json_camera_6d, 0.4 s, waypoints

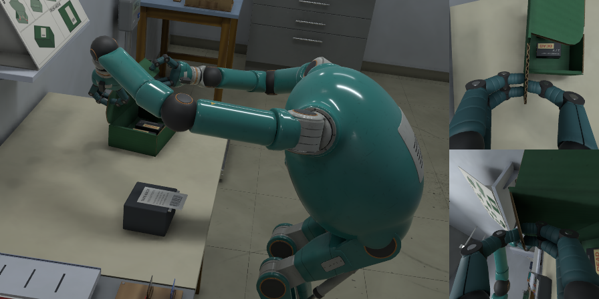R -240 -247 2079, -83 -1 -55, -35 79 50, 0, tips 0 -13 130, 12 2 130, -12 5 131. L -337 -138 1931, -8 54 84, 94 32 -11, 0, tips 0 9 129, 12 -6 130, -12 -6 130. Base. Camera 972, 11 -88 -46
{"right": {"position": [-0.240, -0.247, 2.079], "rotation": [-0.431, -0.610, 0.665, -0.346, 0.792, 0.502], "gripper": 0.000, "thumb": [0.000, -0.013, 0.130], "index": [0.012, 0.002, 0.130], "middle": [-0.012, 0.005, 0.131]}, "left": {"position": [-0.337, -0.138, 1.931], "rotation": [0.328, -0.777, 0.538, 0.941, 0.318, -0.114], "gripper": 0.000, "thumb": [0.000, 0.009, 0.129], "index": [0.012, -0.006, 0.130], "middle": [-0.012, -0.006, 0.130]}, "base": [0.000, 0.000, 0.000]}

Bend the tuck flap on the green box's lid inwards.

{"right": {"position": [-0.245, -0.241, 2.083], "rotation": [-0.427, -0.601, 0.676, -0.333, 0.799, 0.500], "gripper": 0.009, "thumb": [0.000, -0.019, 0.130], "index": [0.012, 0.009, 0.130], "middle": [-0.012, 0.011, 0.130]}, "left": {"position": [-0.336, -0.138, 1.931], "rotation": [0.330, -0.776, 0.537, 0.941, 0.318, -0.118], "gripper": 0.000, "thumb": [0.000, -0.003, 0.119], "index": [0.012, 0.006, 0.123], "middle": [-0.012, 0.005, 0.124]}, "base": [0.000, 0.000, 0.000]}
